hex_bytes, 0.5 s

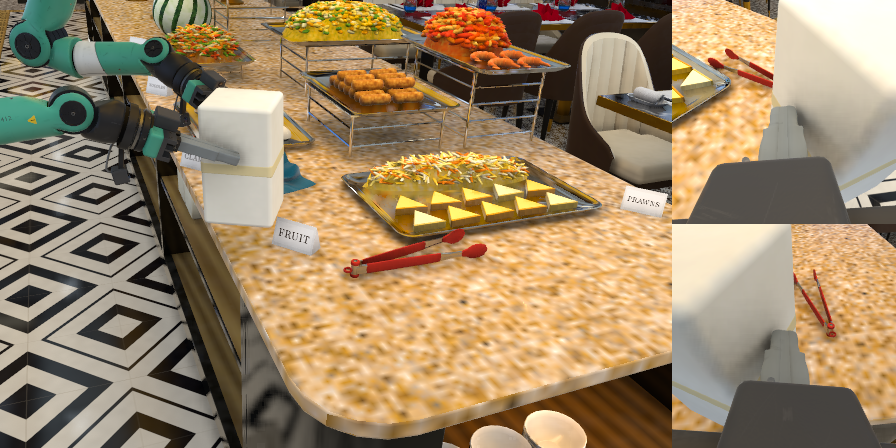R -149 371 962, 87 37 32, 27 16 -95, 0. L -132 371 1105, 78 37 -50, -48 -17 -86, 0. Base. Camera 1359, 2 45 89, 100 -5 0

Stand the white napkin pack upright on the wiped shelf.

800800800800800800FEF800800800800800800FF17177F18AF
